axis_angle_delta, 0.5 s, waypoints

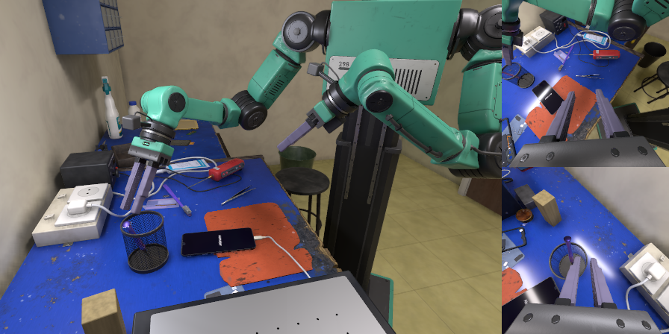R 522 -404 119, 60 -4 -80, -6 -100 0, 18. L 265 -162 207, -10 -67 -73, -99 15 0, 40. Camera 886 23 451, -82 -37 -43, -41 91 1

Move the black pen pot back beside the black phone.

right position: -3.0 0.2 7.7; rotation: -0.15 0.00 0.99 0.1; gripper: 4.0
left position: 0.0 0.0 0.0
